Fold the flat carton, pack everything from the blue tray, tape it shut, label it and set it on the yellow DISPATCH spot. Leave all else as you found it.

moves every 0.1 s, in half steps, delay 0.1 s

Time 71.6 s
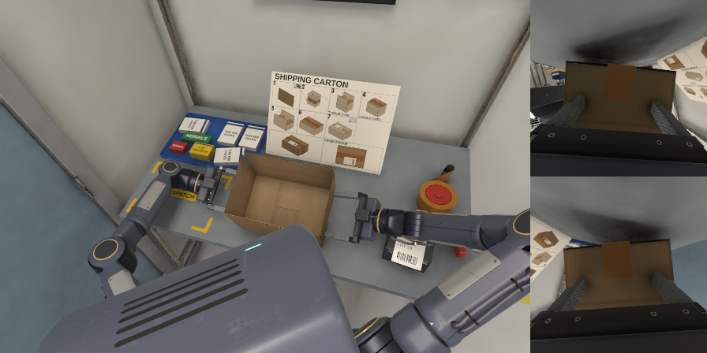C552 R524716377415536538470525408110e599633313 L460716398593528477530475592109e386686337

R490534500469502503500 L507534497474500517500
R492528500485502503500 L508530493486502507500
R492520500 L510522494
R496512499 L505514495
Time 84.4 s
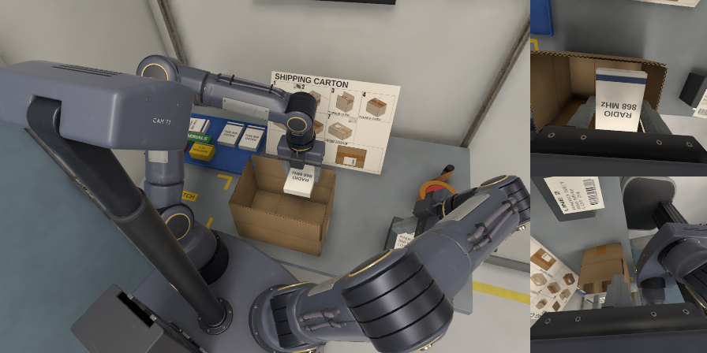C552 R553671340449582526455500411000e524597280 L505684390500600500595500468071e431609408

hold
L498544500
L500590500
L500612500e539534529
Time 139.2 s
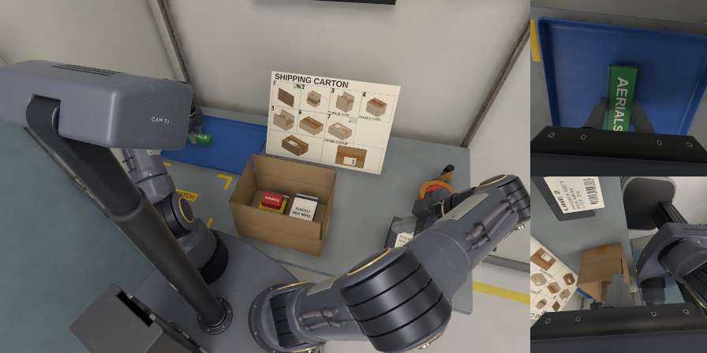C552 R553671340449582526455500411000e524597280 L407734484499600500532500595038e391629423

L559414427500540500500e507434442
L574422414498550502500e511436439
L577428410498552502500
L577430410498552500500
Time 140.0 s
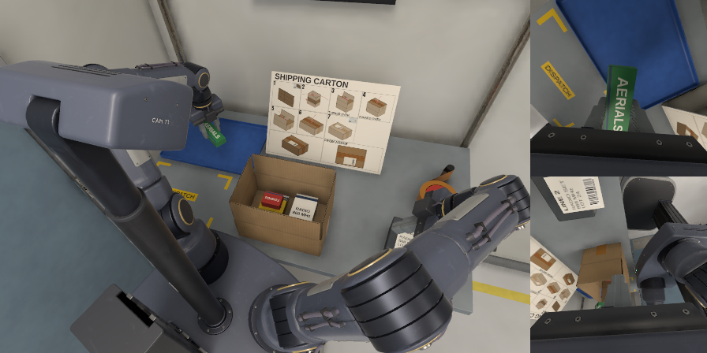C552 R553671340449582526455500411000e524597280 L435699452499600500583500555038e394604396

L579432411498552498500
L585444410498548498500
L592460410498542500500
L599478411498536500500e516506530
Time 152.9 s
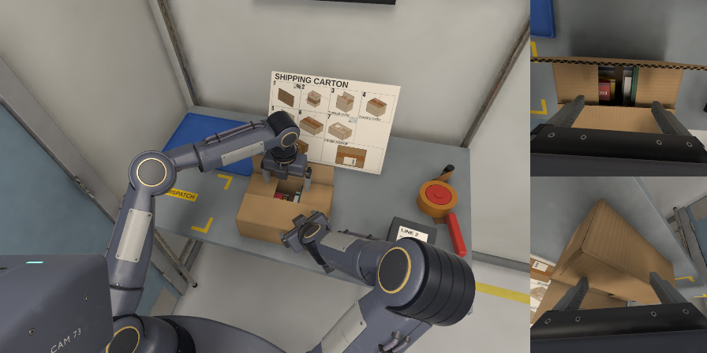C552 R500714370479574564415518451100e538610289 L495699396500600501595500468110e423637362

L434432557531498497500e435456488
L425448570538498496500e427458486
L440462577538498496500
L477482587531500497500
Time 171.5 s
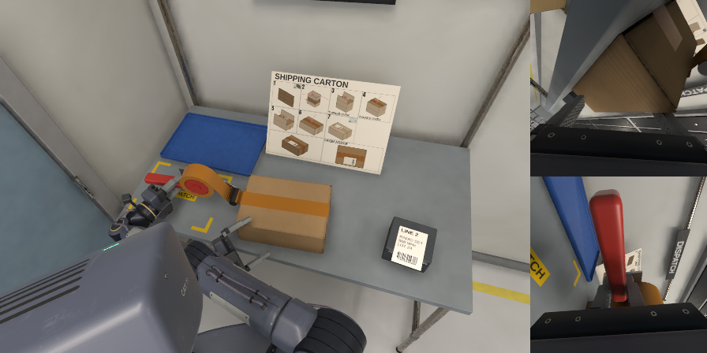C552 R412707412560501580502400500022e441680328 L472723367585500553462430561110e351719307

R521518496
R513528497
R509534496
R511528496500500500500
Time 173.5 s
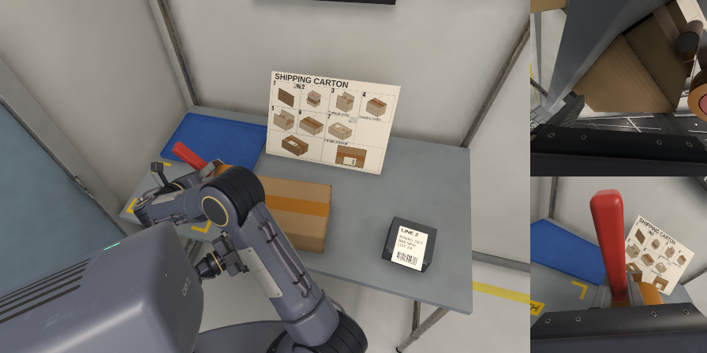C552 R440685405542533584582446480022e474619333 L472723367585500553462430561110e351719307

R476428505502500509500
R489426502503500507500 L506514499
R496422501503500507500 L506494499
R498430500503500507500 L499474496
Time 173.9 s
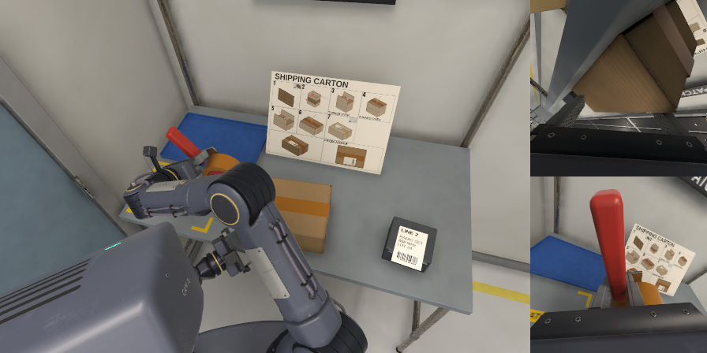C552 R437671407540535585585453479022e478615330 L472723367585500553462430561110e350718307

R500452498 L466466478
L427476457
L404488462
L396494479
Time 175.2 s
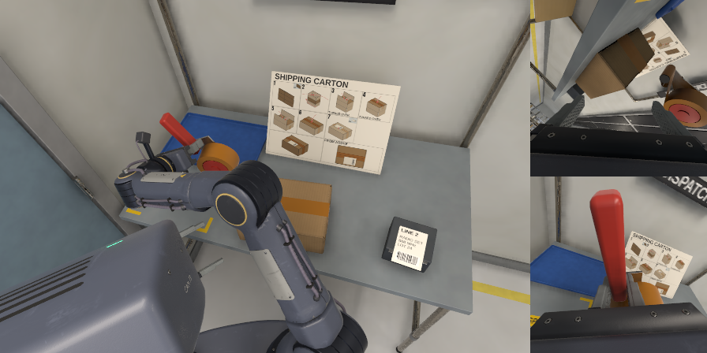C552 R436661407539535585587456479022e480612328 L439717361586503552463433565110e338717271

L504500499
hold
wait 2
R557496490490508506500
R614494484479516512500
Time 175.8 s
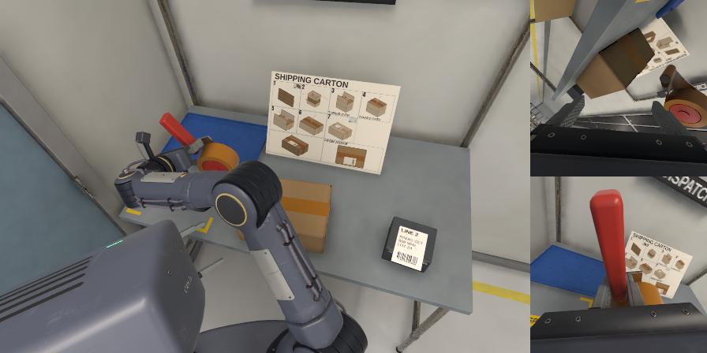C552 R436662407539535585587456479022e480612328 L440717361585503552463433565110e338717271

R639494481474520515500
R635496481474520515500e601470487 L504498499
R631496480475520513500
R631494480475520513500 L497496497497500503482
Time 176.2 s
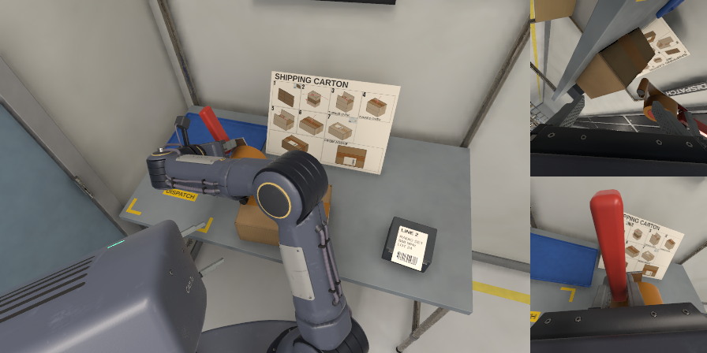C552 R462661403544553572589462474022e501604325 L440717361586503552464433565110e338717271

R629496479474518515500 L477480493486506515500e462420516
R623498480477516513500 L457460489475510529463e443352524
R621500481477514513500 L446450484470514536500e452320522
R627500481476514515500e538494478 L440446483467514540460e470312514
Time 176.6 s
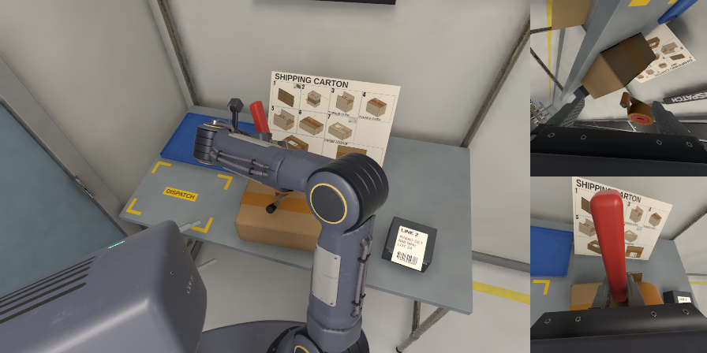C552 R489661400546570555589466469022e519600318 L435713360586518547473436572110e331701274

R625500480476514517500e558496458 L440446483467514538460e494336507
R628498479477512520500 L438444482467516540460e509350506
R630502477475510519500 L436442482467516540467e521370509
R628506479473510519500 L434440482467516540463e530384515
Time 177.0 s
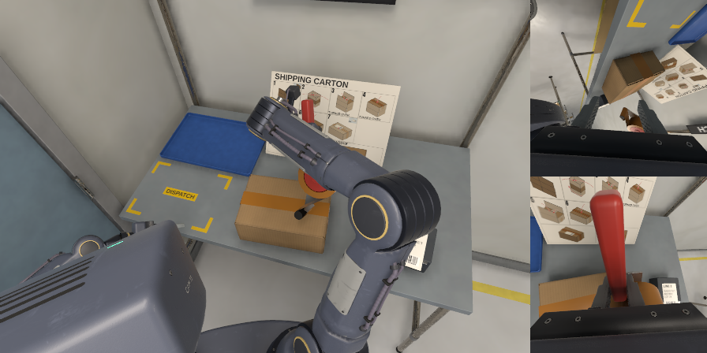C552 R516662396540584537590472466022e533598308 L421701356580553529499453588056e329663276

R621516480471510520500 L435442480467516538500e535400520
R619526479469506522500 L433440479467516540473e539412527
R615538478466504525500 L431440479465516539500e542424534
R611550477461502526500 L431440479465516537500e543434538
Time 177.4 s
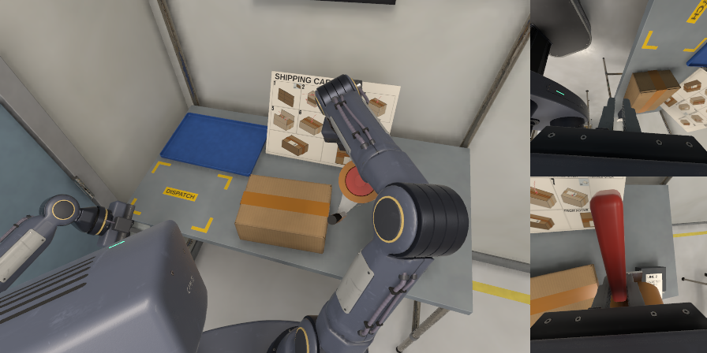C552 R543666392527595516591480465022e539599306 L406689352561579505520479596005e336640279

R598566481461498526500 L454458486478510526500e528460529
R584582482461496526500 L481484494492504510500
R570598479462494524500
R555606483465492521500
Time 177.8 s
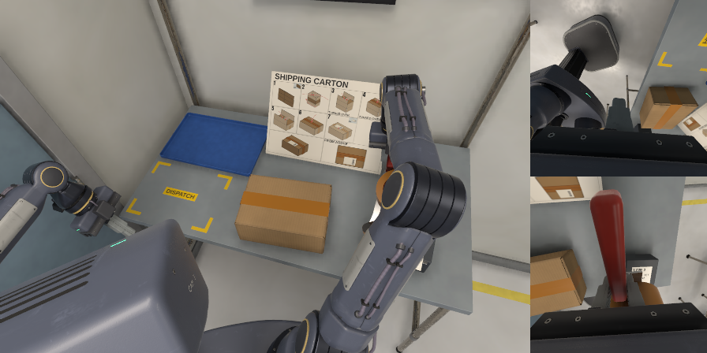C552 R565681388506599487595490469022e546608320 L397680350545588487529499596000e342631284

R549612482463490519500
R544610485465490519500
R529574488477494513500
R512528492
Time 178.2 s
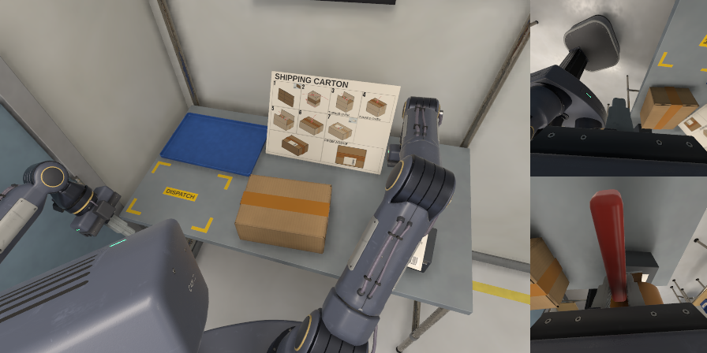C552 R576705385493592462597499478022e554627337 L396680350545588487529500596000e342631284

hold
R497492497498500498500 L497498495
R498494500496500499500
hold
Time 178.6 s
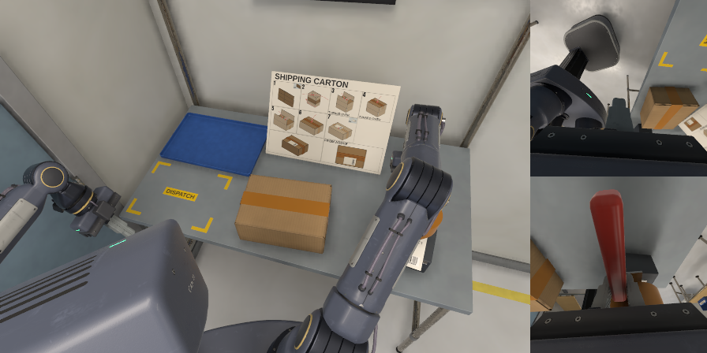C552 R578709384491591459598500479022e555631339 L396680350545588487529500596000e342631284

hold
L497498497
hold
hold
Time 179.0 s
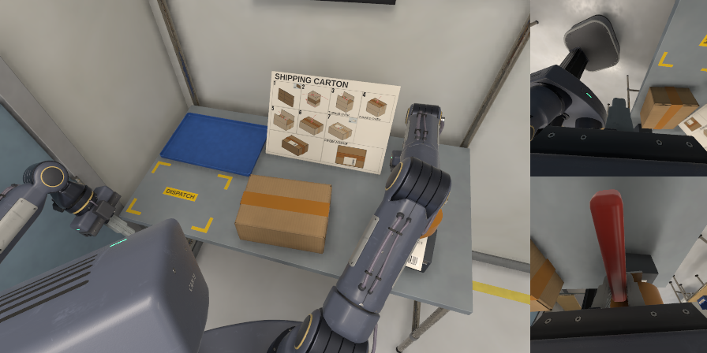C552 R578709384491591459598500478022e555631339 L396680350545588487529500596000e342631284

hold
B502498500
B508492501
B519483502
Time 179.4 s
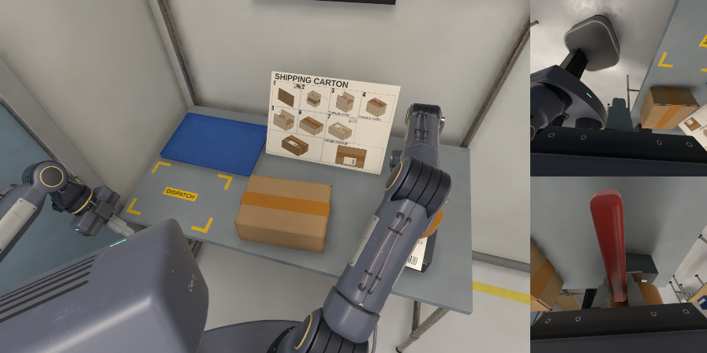C552 R578709385491591459598500478022e555631340 L396680350545588487529500596000e342631284

R502500500 B529473503
B537466504
B541461505
B542461505
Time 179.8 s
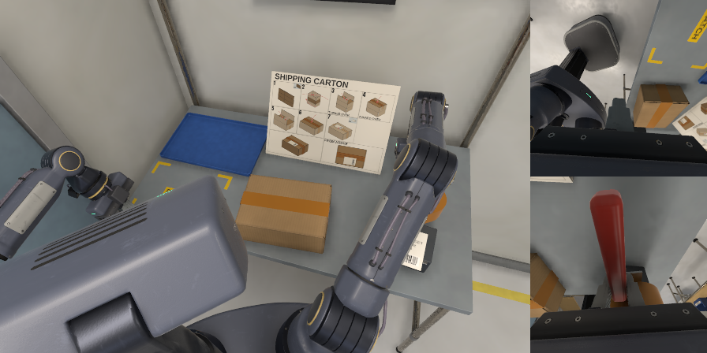C552 R585709398491591459598500479022e563632354 L404680362545588487528499596000e351631297

B540463504
B534469503
L497500493500500500500 B526476503
B515486502
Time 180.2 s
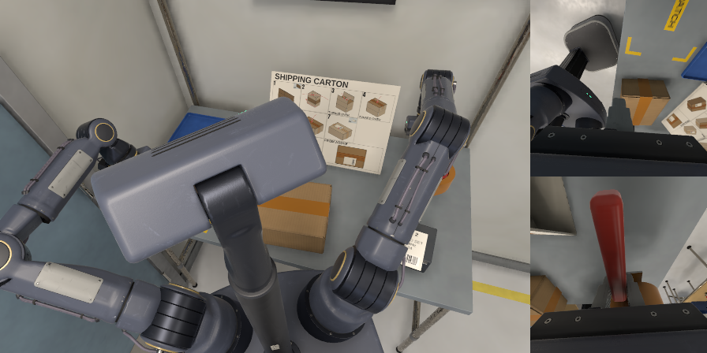C552 R598709420492590458598500481022e576631374 L417680381545588487527500596000e364631314

hold
L495498493
hold
hold
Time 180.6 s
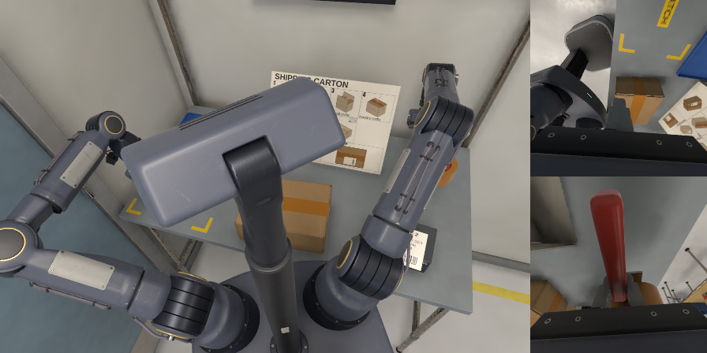C552 R600709424492591458598500481022e578631378 L419680384545588488527500596000e367631317

hold
hold
hold
R501542494502500498500
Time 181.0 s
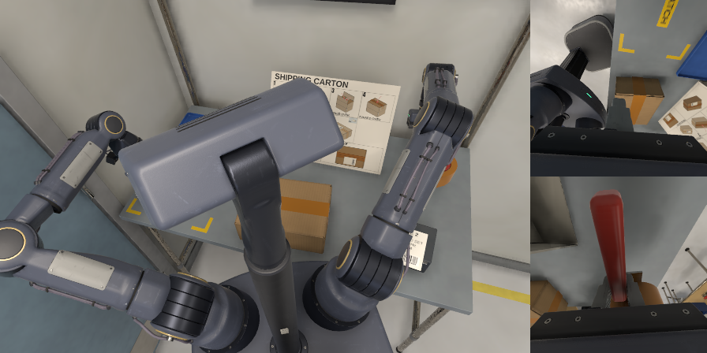C552 R600709424492591458598500481022e578631378 L419680385545588487527500596000e367631318

R505588495504500499500
R506608493502502498500
R503600497
R499576496
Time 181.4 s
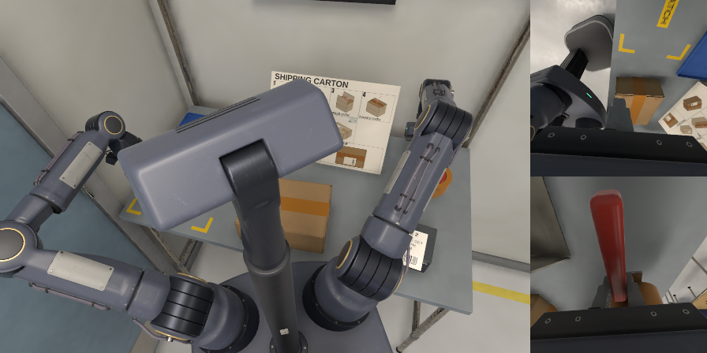C552 R601725424492592461598500480022e580636380 L419680385545588488527500596000e367631318

R499552496500500500524
R499524496
R498504498
hold
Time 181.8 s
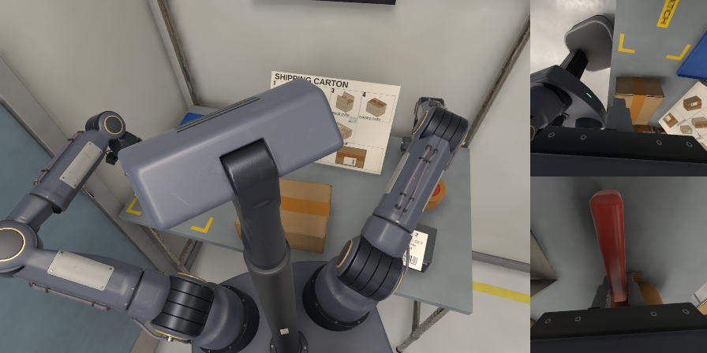C552 R601738423492592462598500480029e582642383 L419680385545588488527500596000e367631318

hold
hold
R500492500
R503458515
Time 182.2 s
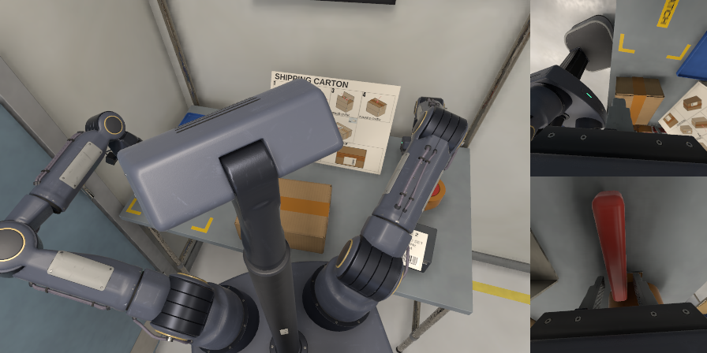C552 R600737423492592461598500480046e581642383 L419680385545588488527500596000e367631318

R507420526
R507400514
R508398492
R508398475
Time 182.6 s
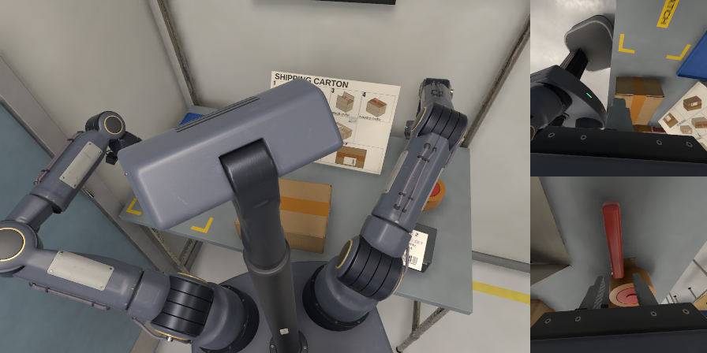C552 R602720427493592462598500480046e580639382 L419680385545588487527500596000e367631318

R505406466
R503442476
R502482490
hold
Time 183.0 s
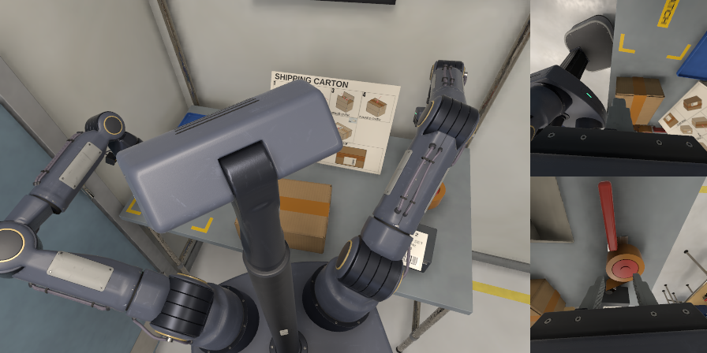C552 R603705422493592462598500480046e579628375 L419680385545588488527500596000e367631318

hold
B500500499
B496502494
B490506483
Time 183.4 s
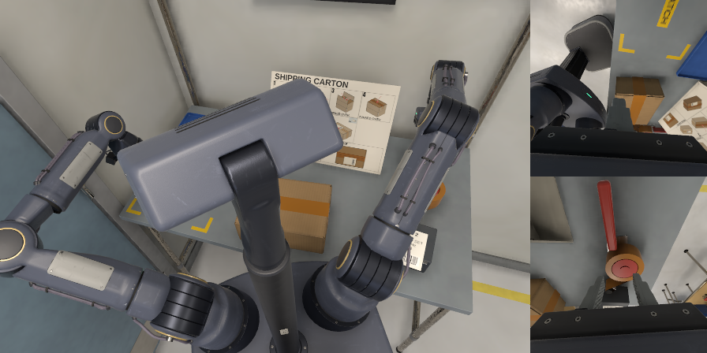C552 R603705421492592461598500480046e579628375 L419680385545588487527500596000e367631318

B483510470
B476514459
B470518449
B465522439
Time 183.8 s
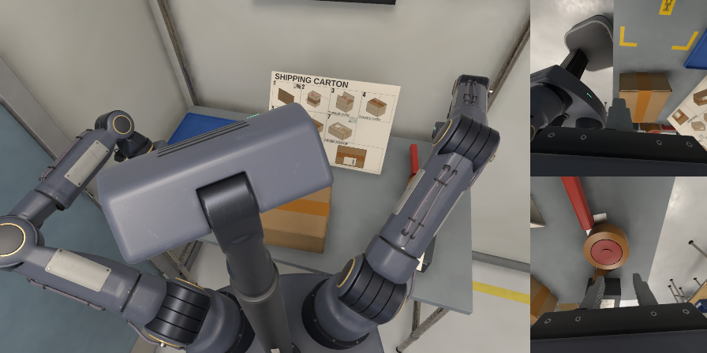C552 R612705400488592462595500470046e582628360 L425680383544588483537500593000e366631320

B463523434
B459526427
B456528423
B457528424
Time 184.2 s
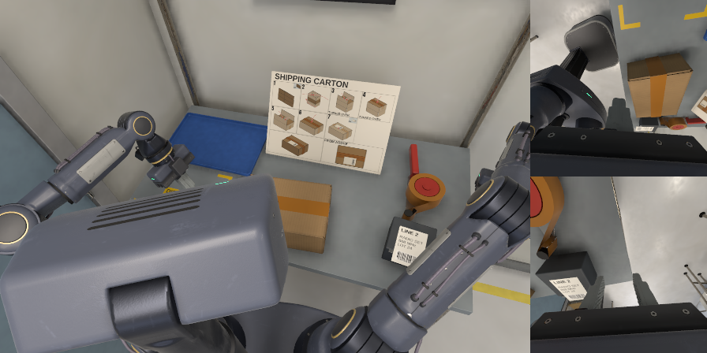C552 R622705354481592465587500451046e585628323 L436680376539588474555500583000e365631327

B457528423
B458526426
B461524432
B466521440
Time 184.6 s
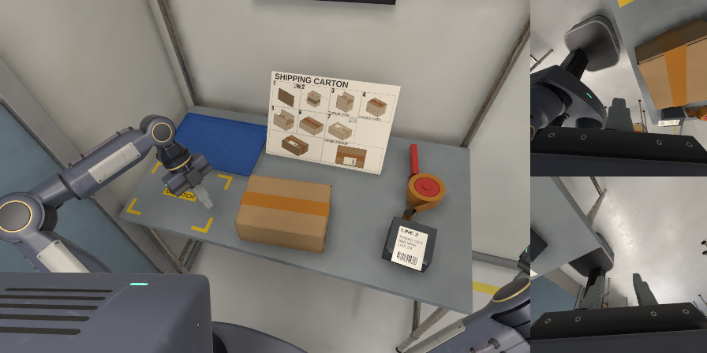C552 R622705303474592471574500433046e578628280 L445680366532588466573500569000e366631335

B472518450
B477514459
B483510470
B490505484
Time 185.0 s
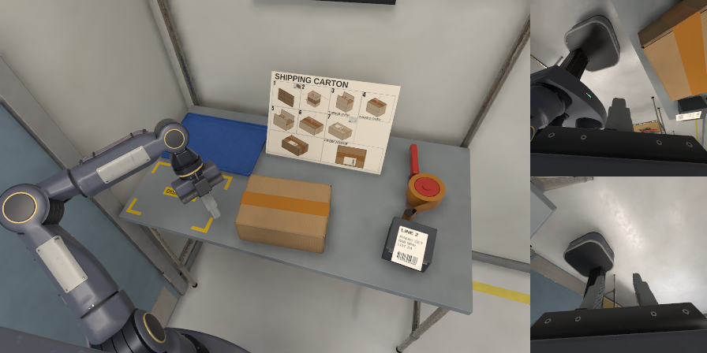C552 R616705271470592475563500423046e569628253 L450680359527588462582500558000e367631340

hold
hold
hold
hold
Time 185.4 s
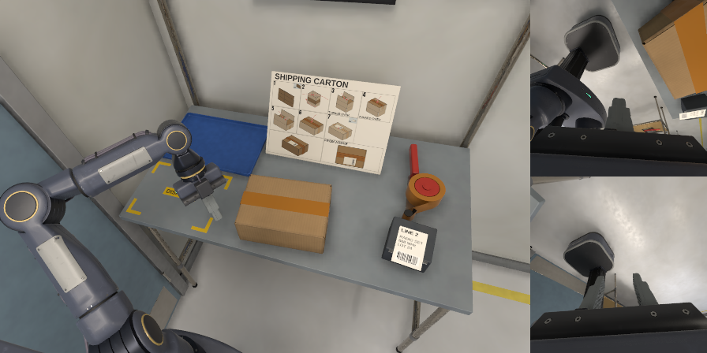C552 R615705267469592475562500422046e566628248 L451680358526588461583500556000e368631341

hold
hold
hold
R473504531515516495500
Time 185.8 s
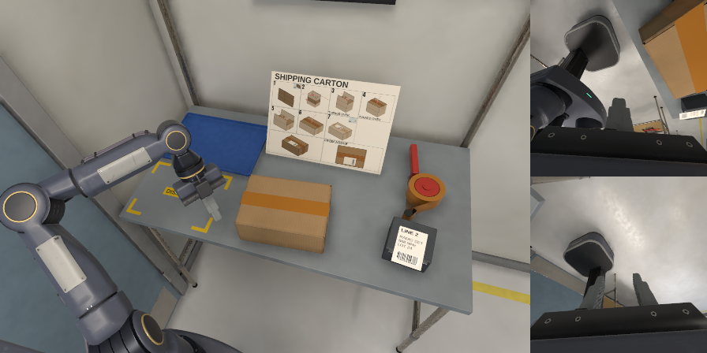C552 R615705267469592475562500422046e566628248 L451680358526588461583500556000e367631341

R447510564530534492496
R437510574535540491500
R438512577537540492495
R440510577539540492500
